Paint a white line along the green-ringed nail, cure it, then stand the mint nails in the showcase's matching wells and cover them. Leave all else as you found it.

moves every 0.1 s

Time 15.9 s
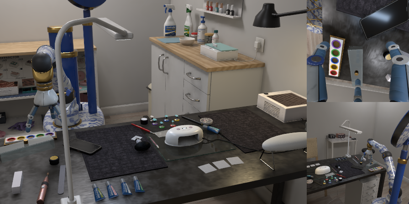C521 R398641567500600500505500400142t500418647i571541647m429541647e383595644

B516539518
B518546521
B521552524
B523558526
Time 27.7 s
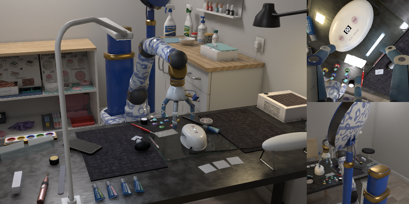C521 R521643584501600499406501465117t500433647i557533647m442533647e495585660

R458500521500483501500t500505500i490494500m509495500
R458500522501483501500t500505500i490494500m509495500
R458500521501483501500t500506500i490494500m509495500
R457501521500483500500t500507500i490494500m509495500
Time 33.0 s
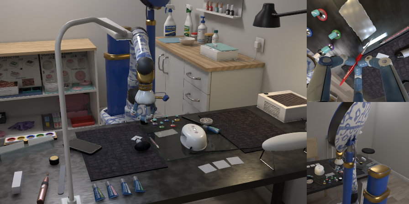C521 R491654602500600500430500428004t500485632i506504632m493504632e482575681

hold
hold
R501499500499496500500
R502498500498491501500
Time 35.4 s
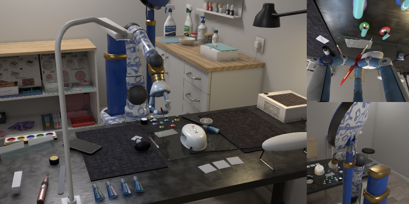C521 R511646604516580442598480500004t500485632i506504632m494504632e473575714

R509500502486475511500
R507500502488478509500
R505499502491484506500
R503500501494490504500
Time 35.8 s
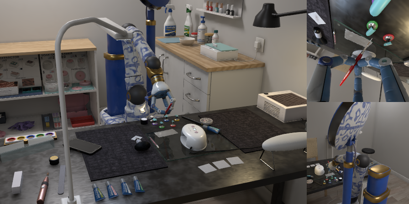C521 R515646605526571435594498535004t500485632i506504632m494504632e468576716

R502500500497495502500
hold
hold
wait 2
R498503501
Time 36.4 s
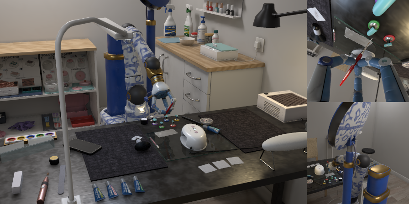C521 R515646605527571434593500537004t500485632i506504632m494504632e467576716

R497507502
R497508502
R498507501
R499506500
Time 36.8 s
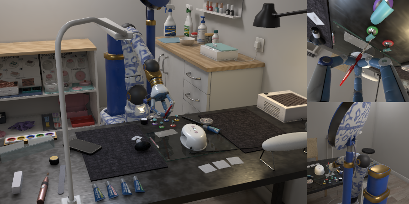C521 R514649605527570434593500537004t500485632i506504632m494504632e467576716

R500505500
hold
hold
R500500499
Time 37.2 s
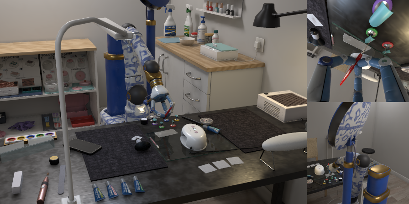C521 R514650605527571434593500537004t500485632i506504632m494504632e467576715

R500500497
R501499496
R502499496
R502500496
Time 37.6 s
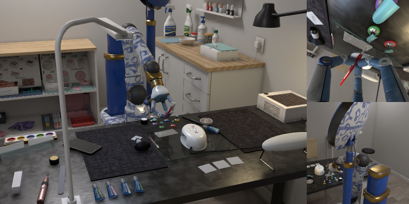C521 R515650604527571434593500537004t500485632i506504632m494504632e468575714

R501500496
R501500496
R501500496
R501500496
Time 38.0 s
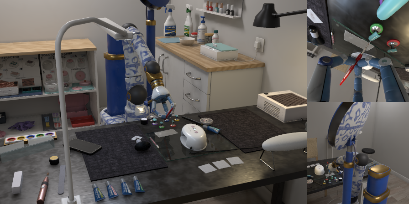C521 R515650602527571434593500537004t500485632i506504632m494504632e469575712

R501500497
hold
R500499499
R500496498
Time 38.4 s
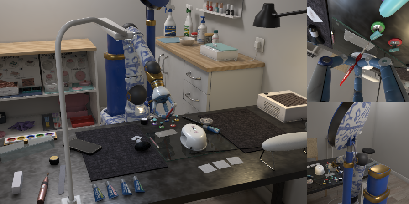C521 R516650601527571434593500537004t500485632i506504632m494504632e469575711

R501492497
R501490497
R501490497
R501494498
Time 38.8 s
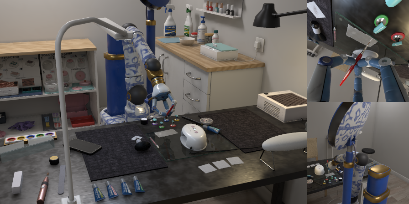C521 R516646600527571434593500537004t500485632i506504632m494504632e469575711

hold
hold
hold
R499500500502503499500
R498500500504507497500
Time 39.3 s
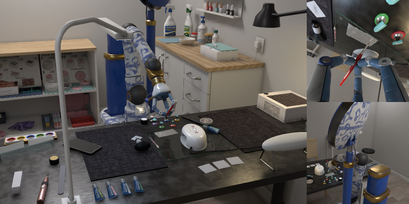C521 R516646600526571435593499536004t500485632i506504632m494504632e469575711

R495500500507513494500
R493499500511519492500
R492499500514524490500
R491500500515526489500
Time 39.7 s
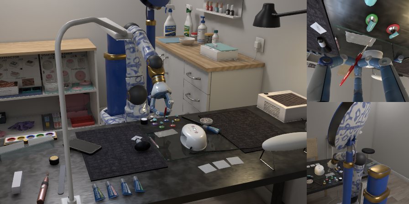C521 R513646600518578440598484509004t500485633i506504632m494504632e473574710

R491500500515527489500
R491500499515527489500
R490501499515527489500
R490501500515527488500
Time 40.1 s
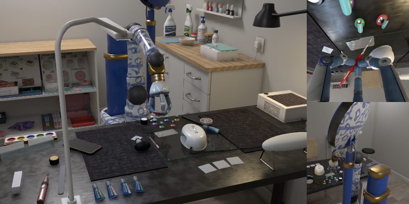C521 R509646600510587453589470464004t500485633i506504632m494504632e477574705

R490500500514528489500
R490501499513528490500
R490502499512529491500
R490503500511530492500
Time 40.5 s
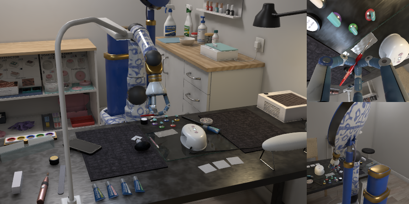C521 R504647601508594466560468426004t500485633i506504632m494504632e479573699

R490503500511530494500
R490503500510531495500
R490505500509532496500
R490505500508532497500
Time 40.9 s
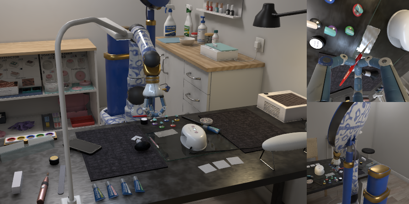C521 R500649601503597478516478404004t500485633i506504632m494504632e480574693

R490505499508531497500
R490505500508532498500
R489506500508532498500
R489506500508532498500
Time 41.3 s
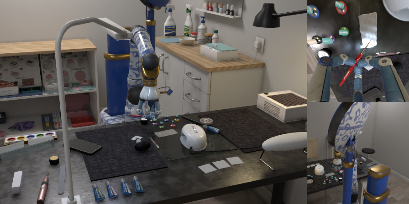C521 R495651602499599489469489406004t500485633i506504632m494504632e482574687

R489506500508532498500
R491508500507529498500
R493518500505520499500
R496527500503511500500
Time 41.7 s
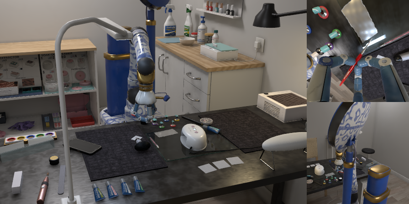C521 R491654602500600498436499424004t500485633i506504632m494504632e482575681

R499526500501504500500
R500519500
R500512501
R500508501
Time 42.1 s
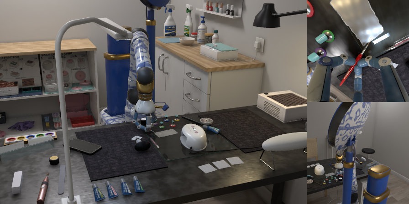C521 R491665602500600500431500428004t500485633i506504632m494504632e483576678

R500504500
hold
hold
hold
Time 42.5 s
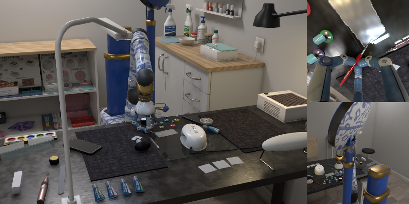C521 R491666602500600500431500427004t500485633i506504632m494504632e483576678

R500499500500501500500t500503498i497498497m503498498
Rt500500499i503501499m497501499
R500500500t500496500i510505500m491505500
Rt500494501i512506501m488506501
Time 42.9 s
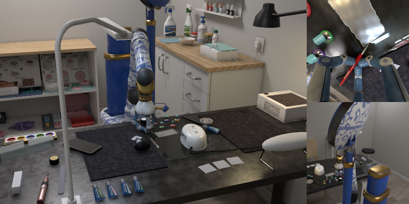C521 R491666602500600500431500428006t500484632i507505632m493505632e483576678

Rt500494500i510505501m489505501
Rt500497500m494503501
Ri502501500
hold
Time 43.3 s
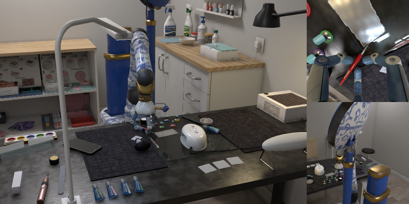C521 R491666602500600500431500428026t500479633i518511633m482510632e483576678

R500498500
R500494500
R500487500
R500480500
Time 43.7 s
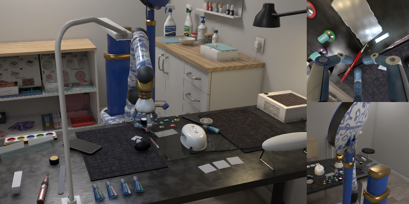C521 R491662602500600500431500428026t500479633i518511633m481511633e483576679

R500476500
R500475499
R500479500
R500485500
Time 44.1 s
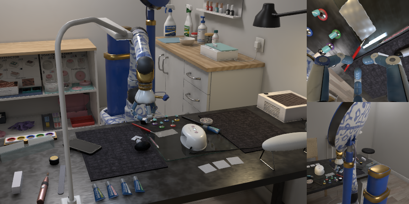C521 R491653602500600500430500428026t500479633i518511633m481511633e482575681

R500491500
hold
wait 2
Rt500498502i502501502m498501502
Rt500485511i513507511m487507511
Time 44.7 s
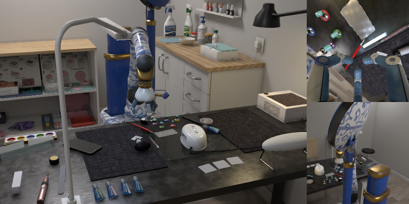C521 R491651602500600500430500428027t500478633i518511633m481511633e482575682

Rt500466515i532519516m468518516
Rt500450512i546526512m455526512
Rt500455504i541524504m460524504
Rt500471499m475515498
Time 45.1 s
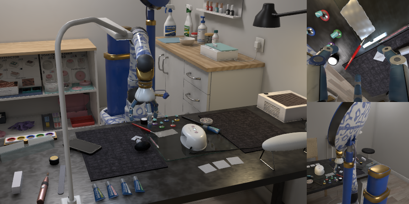C521 R491651602500600500430500428123t500431649i560535649m440535649e482575682

Rt500487498
hold
hold
R501500501500502499500t500508500i496497500m504497500
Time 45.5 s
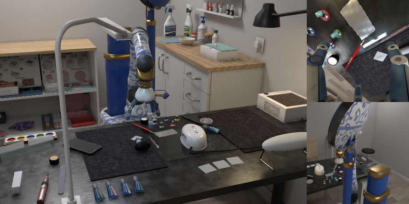C521 R491651602500600500430500428142t500418647i571541647m430541647e482575682

R502500502499504499500t500513500i491494500m509494500
R504499504498508499500i491495499m509494499
R506499507497512498500t500509499i492496499m509495499
R507499509497515497500t500506499i492496499m509495499
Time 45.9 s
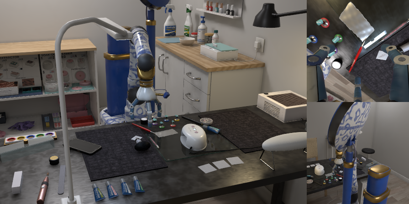C521 R493651604502600496421500439120t500433647i560535647m441534647e482575685

R508499509497517496500t500505500i491495500m510494500
R508500509497518496500t500505500i490494500m511494500
R508500509497518497500t500506500i490494500m511494500
R508499509496517497500t500507500i490494500m511494500
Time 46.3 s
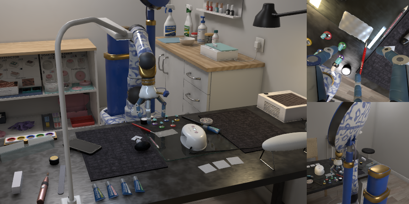C521 R497651608506599490408501462097t500439647i548528647m453527646e480574692

R509499509496517497500t500508500i490494500m511494500
R508499510497517497500t500508500i490494500m511494500
R508500509497517497500t500508500i490494500m510494500
R508500509496517496500t500508500i490494500m510494500
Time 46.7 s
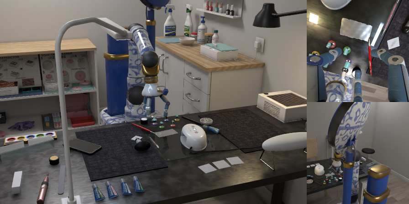C521 R500651612507598483401504487073t500449647i537521647m466520647e479573699

R509499509497517496500t500509500i489494500m510494500
R509499510497517497500t500512500i489494500m510494500
R509500509497517497500t500512500i489494500m510494500
R508499509496518497500t500512500i489494500m510494500
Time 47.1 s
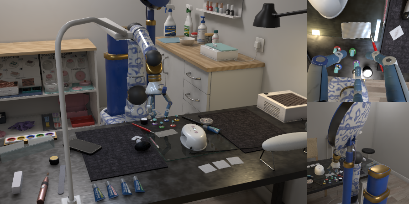C521 R504651615506597476401509512046t500462647i525514647m477513647e478574706

R508499509496517497500t500512500i490494500m506497500
R508499509497516497500t500512500i495497500m505498500
R507500507498514497500t500512500i496497500m503498500
R505500505498510498500t500501499i497498498m503498499
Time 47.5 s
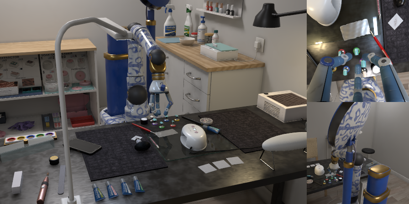C521 R507650618504595470407514534026t500477647i517510647m483510647e477574711

R503500504499506499500t500503498i492495497m508495497
R501500502500503499500t500504500i499500500m501500500
R500500500t500503500i498499500m502499500
Rt500504499i497498498m503498498
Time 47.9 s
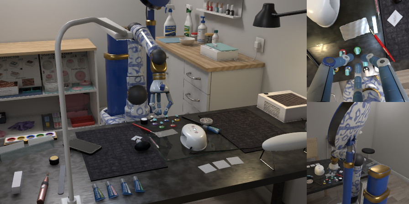C521 R508650619504595469409516537019t500479646i514508646m486508646e477574712

Rt500501501i502501501m498501501
Rt500501500i500500499m500499500
Rt500503499i497498499m503498499
Rt500499500i502501501m499501501
Rt500501501i503502502m497502501
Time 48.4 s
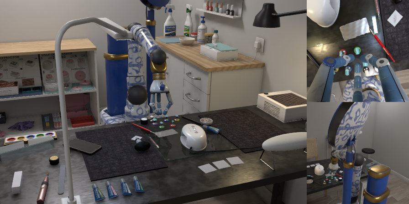C521 R508650619504595470409516537015t500481645i512507645m488507645e477574712

hold
R501503498
R502508496
R502513493
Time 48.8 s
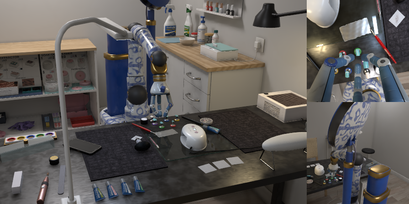C521 R508653618504595470408516537020t500482647i515509647m484509646e478574711

R502516492
R502517492
R501515494
R500512496
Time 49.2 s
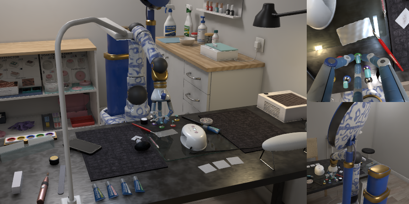C521 R509660615504595470408515537020t500482647i516509647m484509647e479574706

R500508498
R500505499
hold
R500500500
Rt500503500i497498500m502499500
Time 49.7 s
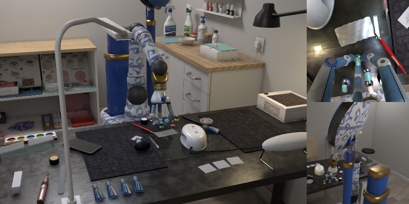C521 R509662614504595470408516537020t500482647i516509647m484509647e479574704

Rt500505500i495497500m504498500
Rt500505500
Rt500505500i495497500m504498500
Rt500505500i495497500m504497500
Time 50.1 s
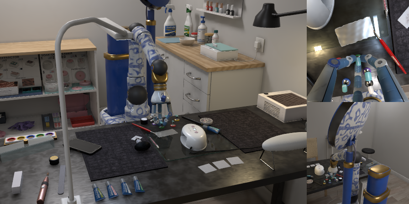C521 R509661614504595470408516537010t500488647i511506647m488507647e479574704

Rt500505500i497498500m504497500
Rt500499500i500500499m504497500
Rm505497500
Rm505497500
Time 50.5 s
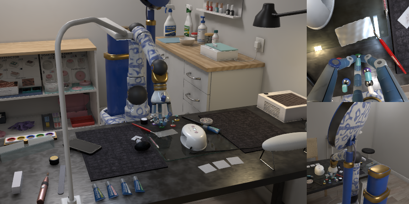C521 R509661614504595470408516537006t500488647i511506647m492504647e479574704

Rt500502499i499499499m504498499
Rt500505498i494496497m504498497
hold
R500499500
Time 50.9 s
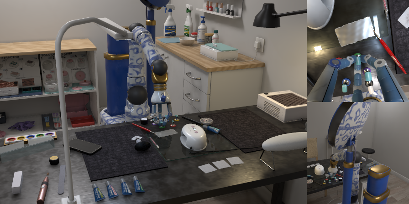C521 R509661614504595470408516537003t500489647i510506646m494503646e479574704

R500495500i495497498
R500491500
R500486500
R500482499
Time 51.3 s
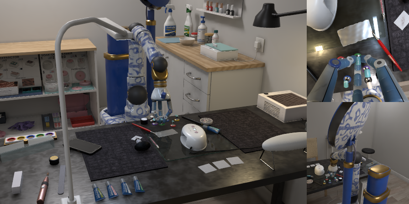C521 R509657614504595470408516537003t500489647i509506647m494503646e479574706

R500484500
R500488500
R500494500
hold
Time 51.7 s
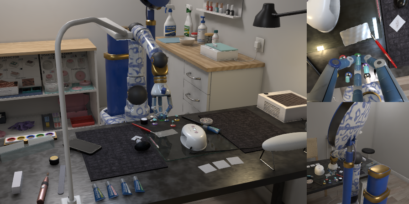C521 R509653614504595470409516537003t500489647i509506647m494503646e479574707

hold
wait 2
R500494499
R500489497499498500500
R500491488497489498500
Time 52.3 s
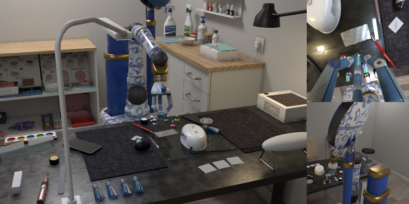C521 R509650614504595469408516536003t500489647i509506647m494503646e479574707

R500496479496480496500
R499500472495475494500i495496497m502500499
R499502470494472493500
R499502468494470493500
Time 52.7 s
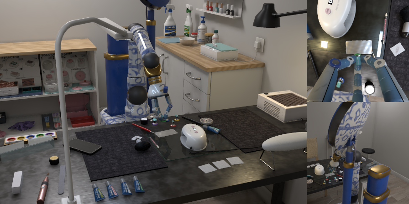C521 R509650603523592468403524501003t500489646i509506647m494503646e478573700

R499502467494470493500
R499503466494470493500
R499503466493470492500
R500503467493470492500
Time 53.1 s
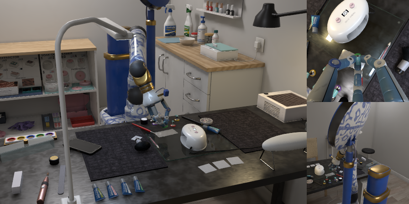C521 R510651589544586476415532457003t500489646i509506647m494503646e481575682

R500503467493470493500
R500504467494470493500
R502505468494471492500e492525444
R509509474495475493500
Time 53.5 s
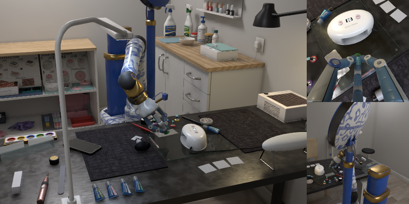C521 R510652576560580492446533423003t500489646i509506647m494503646e480584659

R516513481496481495500
R518512491497489497500
R513509498
hold
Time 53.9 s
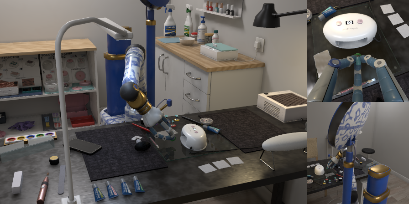C521 R516656571564577501463532413003t500489646i509506647m494503646e480590649

R502501501
hold
hold
hold
R503501501
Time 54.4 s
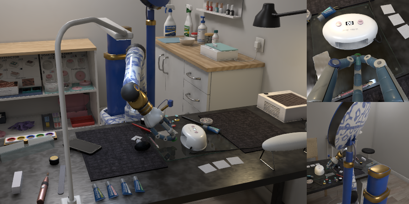C521 R517657571564577500463532413003t500489646i509506647m494503646e481590649

R508503502
R511505503
R513506504
R513504504
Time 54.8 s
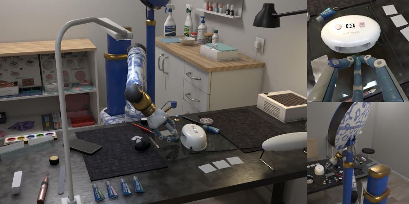C521 R521659572564577500463532413003t500489646i509506647m494503646e482589650

R511502503
R507503501
R504504500i496497498
Rt500501500i499499500m501500500
